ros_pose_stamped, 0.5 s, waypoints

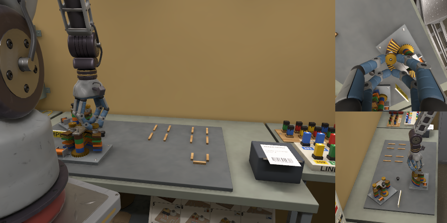R 644 203 115, 0 0 -100, -94 34 0, 19, tips 18 -18 147, 18 18 146, -18 7 143, -18 -7 143. Base. Camera 84 -312 388, 87 38 -31, 40 -92 1
pose: {position: {x: 0.6443, y: 0.2032, z: 0.1146}, orientation: {x: 0.573, y: -0.819, z: -0.002, w: 0.002}}
gripper: {position: 0.0195}
thumb: {thumb_x: 0.0184, thumb_y: -0.0178, thumb_z: 0.1467}
index: {index_x: 0.0184, index_y: 0.0177, index_z: 0.1460}
middle: {middle_x: -0.0184, middle_y: 0.0073, middle_z: 0.1426}
ring: {ring_x: -0.0184, ring_y: -0.0073, ring_z: 0.1426}
base: {forward: 0.0000, left: 0.0000, turn_left: 0.000}

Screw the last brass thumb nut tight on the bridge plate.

pose: {position: {x: 0.6556, y: 0.1873, z: 0.1152}, orientation: {x: 0.015, y: -1.000, z: 0.000, w: 0.004}}
gripper: {position: 0.0048}
thumb: {thumb_x: 0.0183, thumb_y: -0.0105, thumb_z: 0.1435}
index: {index_x: 0.0184, index_y: 0.0081, index_z: 0.1420}
middle: {middle_x: -0.0184, middle_y: 0.0085, middle_z: 0.1427}
ring: {ring_x: -0.0184, ring_y: -0.0085, ring_z: 0.1427}
base: {forward: 0.0000, left: 0.0001, turn_left: 0.000}
